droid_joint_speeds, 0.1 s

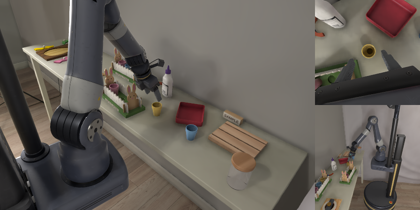R joints -30 26 110 -25 24 47, 447 179 959, 40 3 -92, 7 -100 0, 71. Torso joints 534. Base. Camera -64 -529 1501, 50 66 -56, 81 -59 2

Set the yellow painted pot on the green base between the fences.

[0.01, 0.17, 0.06, -0.28, -0.20, 0.29, 0.36, 0.000, 0.000, 0.000, 0.00]
